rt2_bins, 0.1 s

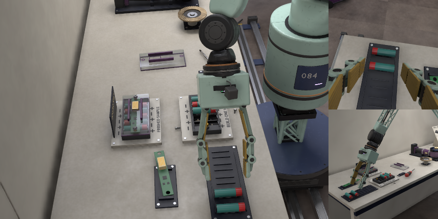R 730 -424 84, 54 0 -84, 0 -100 0, 86. Camera 1418 -556 933, -74 -1 -68, 4 100 -6

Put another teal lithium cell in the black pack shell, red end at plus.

0 130 129 128 128 128 128 131
